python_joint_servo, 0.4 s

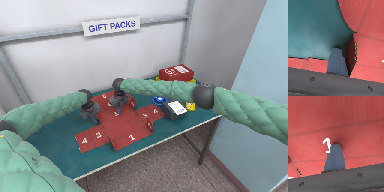R joints 74 -7 -91 36 87 -74 28, 964 201 16, -4 13 -99, 24 -96 -14, 0. L joints 85 42 -111 72 100 -60 42, 926 355 15, 3 -13 -99, 24 -96 14, 0. Torso joints 739. Base. Camera 148 303 773, 75 -26 -61, -32 -95 1
right.servo_j([1.300, -0.116, -1.590, 0.632, 1.520, -1.289, 0.492])
right.gripper.move(0.000)
left.servo_j([1.485, 0.730, -1.941, 1.264, 1.745, -1.039, 0.727])
left.gripper.move(0.000)
torso.move(0.739)
base.move(0.000, 0.000, 0.000)

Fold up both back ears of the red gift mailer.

right.servo_j([1.294, -0.062, -1.595, 0.752, 1.498, -1.283, 0.561])
left.servo_j([1.489, 0.758, -1.947, 1.332, 1.713, -1.027, 0.774])
